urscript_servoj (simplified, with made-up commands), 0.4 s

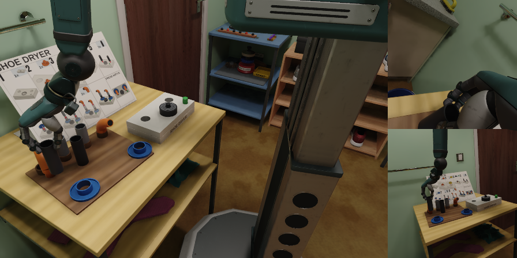R joints -21 74 97 -28 0, 561 209 143, 0 0 -100, 93 36 0, 25, tips 15 27 124, 25 66 125, 6 68 125. Torso joints 935. Base. Camera 104 637 577, 15 -79 -59, -98 -20 2
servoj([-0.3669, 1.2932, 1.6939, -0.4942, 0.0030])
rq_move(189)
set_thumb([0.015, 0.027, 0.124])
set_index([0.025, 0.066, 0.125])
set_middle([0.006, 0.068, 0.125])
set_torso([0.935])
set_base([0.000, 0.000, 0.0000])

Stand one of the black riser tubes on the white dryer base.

servoj([-0.2817, 1.0968, 1.9323, -0.5100, 0.0041])
rq_move(228)
set_thumb([0.018, 0.057, 0.113])
set_index([0.022, 0.051, 0.120])
set_middle([0.006, 0.054, 0.120])
